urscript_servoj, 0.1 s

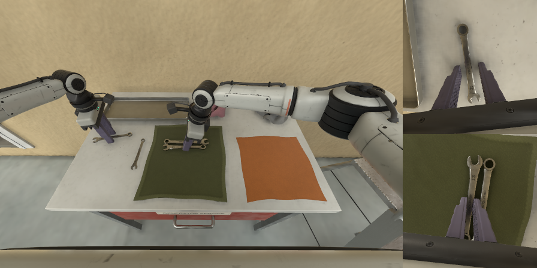R joints 79 10 -98 76 89 -63 -24, 485 60 822, 0 28 -96, 100 -1 0, 13. L joints 76 50 -91 70 86 -77 -58, 538 382 813, 0 0 -100, -98 -20 0, 34. Torso joints 369. Base. Head 0 52. Camera 145 0 1331, 62 0 -79, 0 -100 0
servoj([1.3829, 0.1754, -1.7020, 1.3237, 1.5463, -1.1055, -0.4265]) # right
rq_move(230) # right
servoj([1.3319, 0.8724, -1.5802, 1.2164, 1.4965, -1.3386, -1.0168]) # left
rq_move(187) # left
set_torso([0.369])
set_base([0.000, 0.000, 0.0000])
set_head([0.0016, 0.9067])

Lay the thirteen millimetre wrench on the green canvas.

rq_move(200) # right
rq_move(203) # left
set_base([0.000, 0.000, 0.0001])
set_head([0.0016, 0.9085])
